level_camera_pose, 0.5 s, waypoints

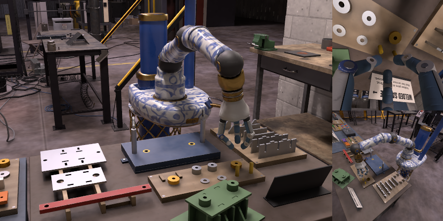R 215 443 974, 16 98 8, 94 -18 29, 24, tips 0 -20 147, 17 10 147, -18 10 147. Base. Camera 1388, 0 33 94, 100 0 0
R554611494516598508594482529024t500500500i500500500m500500500 B500500500

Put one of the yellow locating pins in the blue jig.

R555615492521597509594478527024
